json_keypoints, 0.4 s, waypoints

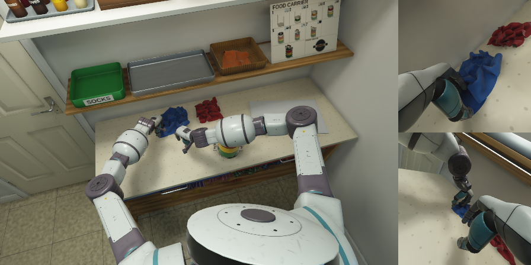R 751 27 925, 16 6 -99, 92 36 17, 42, tips 21 27 153, 30 89 155, 6 90 155. L 942 145 837, 6 -2 -100, -94 32 -6, 52, tips 21 -22 154, 30 -94 154, 6 -94 154. Base. Camera 19 110 2036, 56 -14 -81, -27 -96 -2
{"right": {"points": [732.2, 19.4, 1043.5, 722.6, 15.7, 920.0, 779.4, 38.3, 930.5], "thumb": [21.0, 27.0, 153.3], "index": [29.9, 89.2, 154.8], "middle": [5.7, 89.7, 154.8]}, "left": {"points": [934.8, 147.3, 957.3, 907.9, 157.2, 835.3, 975.9, 133.8, 839.7], "thumb": [20.9, -21.7, 153.5], "index": [30.0, -94.4, 154.3], "middle": [5.8, -93.9, 154.5]}, "base": [0.0, 0.0, 0.000]}

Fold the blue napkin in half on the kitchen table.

{"right": {"points": [731.9, 19.6, 1043.5, 722.2, 15.9, 920.0, 779.1, 38.5, 930.5], "thumb": [21.2, 26.9, 153.3], "index": [29.9, 88.5, 154.8], "middle": [5.8, 89.0, 154.8]}, "left": {"points": [934.5, 148.0, 958.0, 908.1, 157.4, 835.9, 976.1, 134.2, 840.7], "thumb": [20.9, -22.1, 153.5], "index": [30.0, -94.4, 154.2], "middle": [5.3, -93.2, 155.0]}, "base": [0.2, -0.2, 0.000]}
